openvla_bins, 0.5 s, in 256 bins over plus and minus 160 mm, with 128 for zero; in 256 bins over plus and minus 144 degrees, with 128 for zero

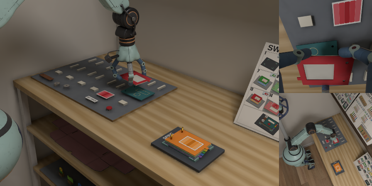R -41 -52 1238, 3 88 47, -17 -46 87, 85, tips 0 -38 138, 33 16 137, -66 38 146. Base. Camera 580, 2 -90 -44

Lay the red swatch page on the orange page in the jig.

167 167 51 128 127 127 125 128 128 128 128 128 128 128 128 128 128 128 128
